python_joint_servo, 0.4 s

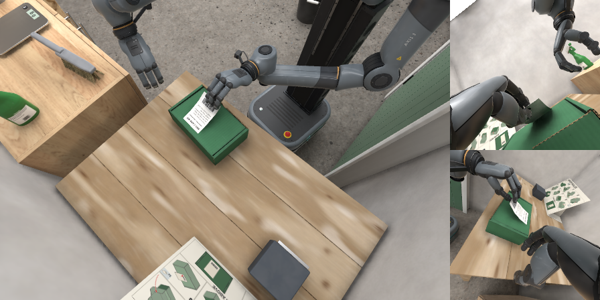R joints 44 28 -15 69 64 -90 -57, 655 -212 136, -3 -10 -99, 23 97 -10, 44, tips 16 17 123, 26 77 125, 6 77 124, -15 77 121. L joints 11 13 -53 85 -82 -56 102, 572 -16 126, 82 3 -58, -58 -2 -82, 0, tips 17 -40 123, 24 -53 124, 6 -54 124, -13 -51 120. Torso joints 710. Base. Camera 783 318 754, -20 -27 -94, -76 65 -2
right.servo_j([0.772, 0.488, -0.257, 1.196, 1.114, -1.568, -0.995])
right.gripper.move(0.044)
right.move_thumb(0.016, 0.017, 0.123)
right.move_index(0.026, 0.077, 0.125)
right.move_middle(0.006, 0.077, 0.124)
right.move_ring(-0.015, 0.077, 0.121)
left.servo_j([0.191, 0.234, -0.919, 1.484, -1.424, -0.972, 1.783])
left.gripper.move(0.000)
left.move_thumb(0.017, -0.040, 0.123)
left.move_index(0.024, -0.053, 0.124)
left.move_middle(0.006, -0.054, 0.124)
left.move_ring(-0.013, -0.051, 0.120)
torso.move(0.710)
base.move(0.000, 0.000, 0.000)

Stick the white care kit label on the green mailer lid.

right.move_thumb(0.017, 0.017, 0.123)
right.move_ring(-0.016, 0.077, 0.121)
left.servo_j([0.184, 0.238, -0.939, 1.442, -1.459, -0.984, 1.844])
left.move_thumb(0.018, -0.046, 0.121)
left.move_index(0.024, -0.050, 0.123)
left.move_middle(0.006, -0.051, 0.122)
